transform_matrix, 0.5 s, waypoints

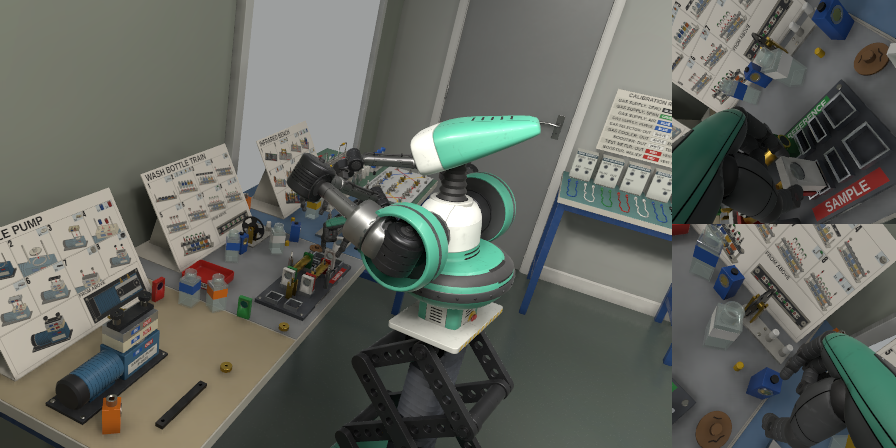R 580 -159 135, 1 -1 -100, 86 51 0, 25, tips 15 19 124, 16 75 125, 6 44 74, -10 40 66, -22 39 59. L 406 -51 92, -7 23 -97, -96 -27 1, 17, tips 15 -24 124, 15 -67 125, 6 -45 63, -10 -43 56, -22 -41 51. Base. Camera -440 1208 882, 51 -75 -42, -77 -61 17
right matrix: -0.508 0.861 0.007 0.580 0.861 0.509 -0.008 -0.159 -0.010 0.002 -1.000 0.135; gripper: 0.025; thumb: 0.015 0.019 0.124; index: 0.016 0.075 0.125; middle: 0.006 0.044 0.074; ring: -0.010 0.040 0.066; little: -0.022 0.039 0.059
left matrix: 0.257 -0.964 -0.071 0.406 -0.935 -0.266 0.234 -0.051 -0.244 0.007 -0.970 0.092; gripper: 0.017; thumb: 0.015 -0.024 0.124; index: 0.015 -0.067 0.125; middle: 0.006 -0.045 0.063; ring: -0.010 -0.043 0.056; little: -0.022 -0.041 0.051
base: 0.000 0.000 0.000

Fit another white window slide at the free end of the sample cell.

right matrix: -0.508 0.861 0.008 0.580 0.861 0.508 -0.008 -0.159 -0.011 0.003 -1.000 0.135; thumb: 0.015 0.020 0.124; index: 0.016 0.074 0.125; ring: -0.010 0.040 0.065
left matrix: 0.264 -0.961 -0.079 0.407 -0.934 -0.276 0.227 -0.045 -0.240 0.014 -0.971 0.082; gripper: 0.002; thumb: 0.016 -0.044 0.119; index: 0.017 -0.048 0.119; middle: 0.007 -0.045 0.063
